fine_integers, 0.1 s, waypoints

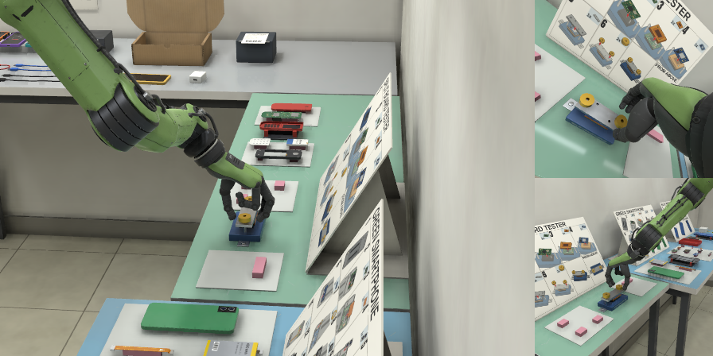R 295 -522 57, 0 -3 -100, 10 -99 3, 41, tips 15 18 124, 24 75 126, 7 75 125, -10 40 66. Base. Camera -1255 -899 869, 89 19 -42, 20 -98 -2
29453,-52176,5695,31039,1493,-53,4143,1484,1845,12449,2357,7503,12579,657,7472,12527,-1000,4037,6613,0,0,0

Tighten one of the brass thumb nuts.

29484,-52126,5637,30710,4490,77,4238,1495,1853,12451,2444,7527,12490,660,7564,12483,-999,4037,6623,0,0,-3
